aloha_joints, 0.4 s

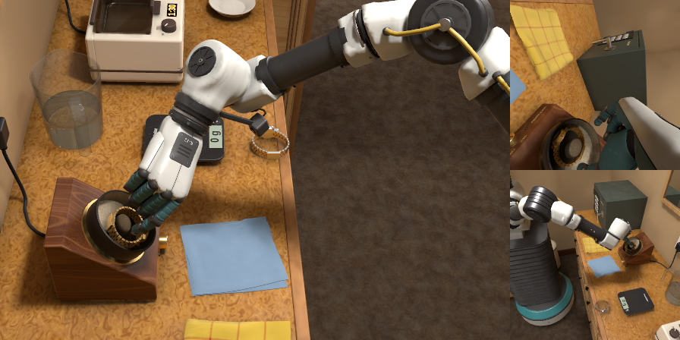R joints -38 136 80 30 47 20, 625 -347 157, 62 1 -79, -2 100 0, 40, tips 15 9 124, 15 85 126, 6 43 74, -10 40 66, -22 39 60. Torso joints 261. Camera 540 274 917, -8 -67 -74, -100 5 7
[-0.667, 2.382, 1.389, 0.524, 0.821, 0.355, 0.42, 0.015, 0.009, 0.124, 0.015, 0.085, 0.126, 0.006, 0.043, 0.074, -0.010, 0.040, 0.066, -0.022, 0.039, 0.060, 0.261]

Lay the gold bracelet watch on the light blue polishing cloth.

[-0.768, 2.435, 1.325, 0.636, 0.825, 0.296, 0.42, 0.015, 0.009, 0.125, 0.015, 0.085, 0.125, 0.006, 0.044, 0.074, -0.010, 0.040, 0.066, -0.021, 0.039, 0.059, 0.261]
